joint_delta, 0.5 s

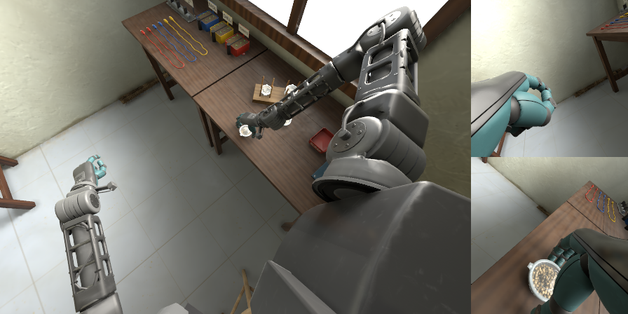R joints 21 92 -77 118 -5 -34 106, 342 -452 21, 1 1 -100, 97 -22 1, 75, tips 15 2 124, 21 92 125, 4 92 125, -13 112 120. L joints 46 13 -49 65 30 -37 20, 719 22 126, 25 -21 -95, -88 35 -31, 0, tips 33 -78 95, 29 -110 122, 6 -40 64, -10 -38 59. Torso joints 409. Base. Camera 186 -49 767, 17 -32 -93, -88 -47 0

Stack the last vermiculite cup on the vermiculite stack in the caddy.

R499497499497497499502488t501509501i500496501m500496500r500499500 Lt499500500i500500500m500500500r500500501 B500500500
